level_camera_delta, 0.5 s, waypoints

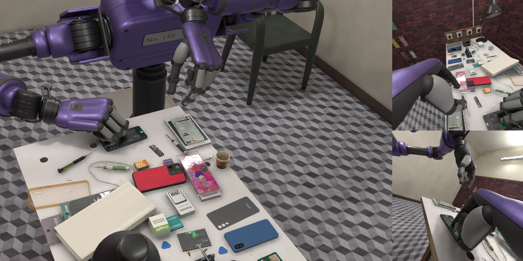R -176 1101 1285, 60 79 13, 80 -59 -10, 0, tips 37 77 141, 30 83 218, 11 76 130, -18 70 116, -39 68 105. L 21 920 1297, -33 92 -23, -62 -2 78, 28, tips 26 -44 218, 27 -120 219, 11 -76 129, -17 -70 116, -38 -69 104. Camera 1126, 5 64 77, 100 -8 0

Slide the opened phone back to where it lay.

R509503498500500500500t500500500i499502501m500500500r500500500l500500500 L500500500500500500499t500500500i500502500m500500500r500500500l500500500
